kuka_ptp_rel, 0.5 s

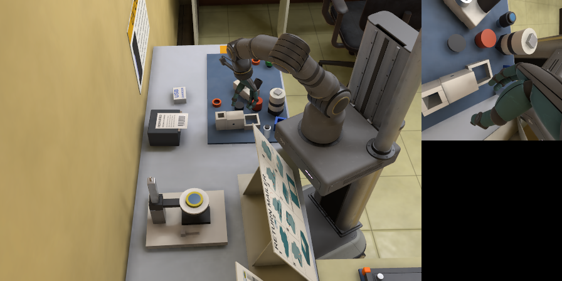R joints -5 35 -73 124 36 69 85, 228 -238 126, 52 26 -81, -85 10 -51, 56, tips 13 5 105, 18 73 105, 3 74 105. Torso joints 574. Base. Camera 792 702 1225, -27 -59 -76, -89 45 -3

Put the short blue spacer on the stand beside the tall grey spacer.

PTP_REL {A1 7.60, A2 2.60, A3 -1.46, A4 2.51, A5 3.76, A6 6.52, A7 6.60}
